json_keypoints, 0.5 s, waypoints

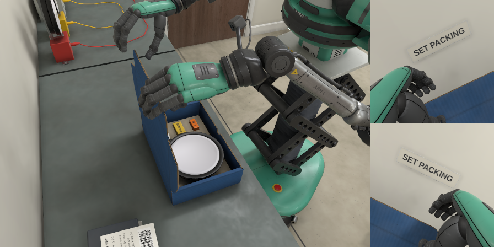R 661 56 316, 49 27 -83, 86 -3 50, 50, tips 15 14 124, 21 79 125, 4 79 125, -12 81 122, -27 82 109. L 670 246 309, 47 -29 -83, -86 3 -50, 50, tips 15 -14 124, 21 -79 126, 4 -79 125, -13 -80 122, -27 -82 109. Base. Camera 797 648 687, -28 -64 -72, -92 40 1
{"right": {"points": [601.9, 23.8, 415.0, 630.8, 57.2, 298.2, 691.1, 54.9, 333.3], "thumb": [15.2, 14.1, 124.1], "index": [20.8, 78.9, 125.0], "middle": [4.3, 78.9, 125.0], "ring": [-12.1, 80.5, 121.9], "little": [-27.3, 81.6, 109.1]}, "left": {"points": [612.8, 281.0, 408.4, 639.6, 246.8, 291.3, 699.8, 244.6, 326.5], "thumb": [15.2, -14.5, 124.5], "index": [20.7, -79.0, 125.5], "middle": [4.2, -79.5, 125.2], "ring": [-12.7, -80.3, 121.8], "little": [-27.4, -82.0, 109.3]}, "base": [0.0, 0.0, 0.000]}

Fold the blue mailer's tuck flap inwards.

{"right": {"points": [602.3, 24.4, 406.1, 638.0, 57.7, 293.2, 684.9, 55.9, 320.5], "thumb": [15.2, 24.2, 124.1], "index": [20.8, 69.2, 125.0], "middle": [4.3, 69.3, 125.0], "ring": [-12.1, 70.4, 121.9], "little": [-27.3, 71.3, 109.0]}, "left": {"points": [611.9, 281.9, 403.2, 645.6, 247.4, 290.0, 691.8, 245.7, 317.0], "thumb": [15.2, -24.6, 124.5], "index": [20.7, -68.8, 125.5], "middle": [4.2, -69.3, 125.2], "ring": [-12.7, -70.2, 121.8], "little": [-27.5, -72.8, 109.3]}, "base": [-0.3, 0.7, 0.000]}
